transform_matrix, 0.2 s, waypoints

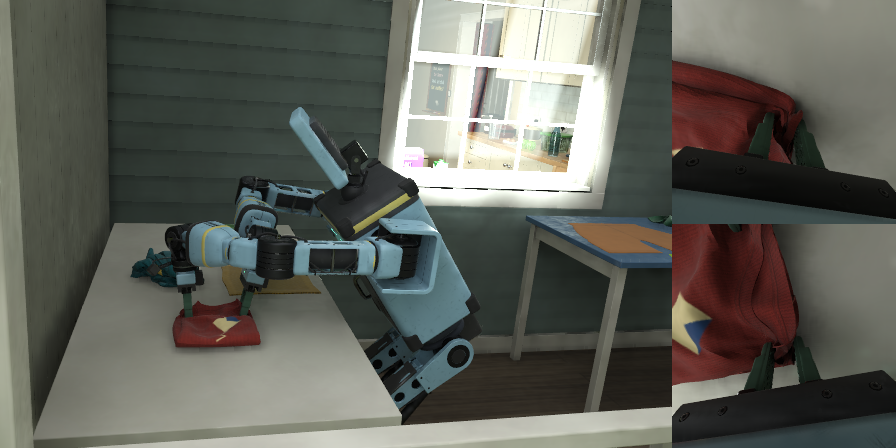R 464 97 820, 23 11 -97, 2 -99 -11, 25. L 611 101 819, -8 11 -99, 1 -99 -12, 26. Base. Camera 655 1716 1514, -25 -93 -26, -97 24 8
right matrix: 0.972 0.019 0.233 0.464 -0.007 -0.994 0.113 0.097 0.233 -0.111 -0.966 0.820; gripper: 0.025
left matrix: 0.996 0.006 -0.084 0.611 0.015 -0.993 0.115 0.101 -0.083 -0.116 -0.990 0.819; gripper: 0.026
base: 0.000 0.000 0.000

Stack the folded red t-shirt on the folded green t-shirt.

right matrix: 0.970 0.022 0.242 0.464 -0.007 -0.993 0.116 0.103 0.243 -0.114 -0.963 0.819; gripper: 0.012
left matrix: 0.996 0.005 -0.092 0.612 0.016 -0.994 0.112 0.108 -0.091 -0.112 -0.990 0.817; gripper: 0.012
